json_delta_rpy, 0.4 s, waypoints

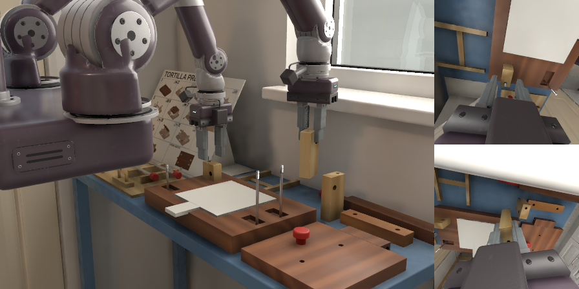R 547 -114 179, 1 0 -100, 37 -93 0, 24. L 453 123 105, 0 0 -100, -100 -1 0, 40. Base. Camera -213 -820 409, 57 79 -24, 81 -59 -1

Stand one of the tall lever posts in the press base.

{"right": {"position": {"x": -60.1, "y": -9.2, "z": 72.8}, "rotation": {"roll": 0.1, "pitch": 0.5, "yaw": 25.4}, "grip": 0.00}, "left": {"position": {"x": -7.7, "y": 63.9, "z": 14.8}, "rotation": {"roll": -0.1, "pitch": 0.0, "yaw": 16.0}}}
